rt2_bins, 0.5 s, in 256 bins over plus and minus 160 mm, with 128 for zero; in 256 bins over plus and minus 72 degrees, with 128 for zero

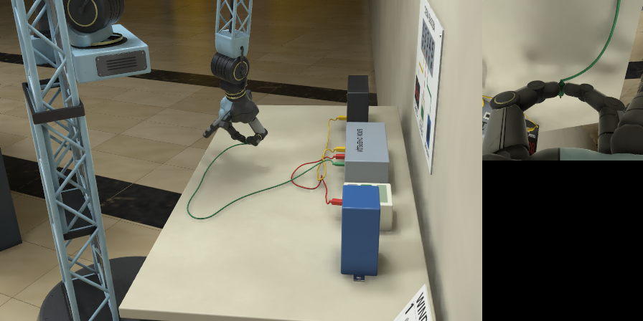R 434 -165 859, 23 24 -94, -56 83 7, 4, tips 0 -16 158, 30 126 155, 0 11 161, -30 127 154. Base. Camera -224 -1783 1579, 33 85 -41, 92 -39 -5

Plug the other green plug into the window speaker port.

0 111 33 129 128 130 102 255 128 128 128 128 128 128 128 128 128 128 128 128 128 128 128
